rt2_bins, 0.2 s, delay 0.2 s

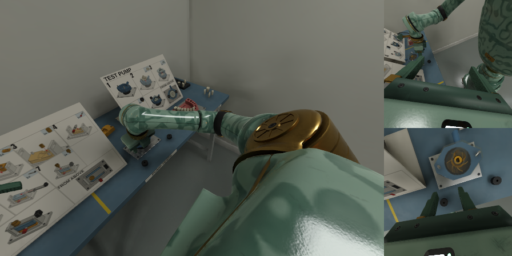R 498 -259 84, 34 -8 -94, -9 -99 5, 48. L 381 54 278, -29 -84 -46, -81 47 -35, 110. Base. Camera 102 -67 552, 42 -59 -69, -82 -58 0

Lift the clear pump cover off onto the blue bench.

0 139 119 136 127 104 121 144 128 128 128 128 128 128 0 128 128 128
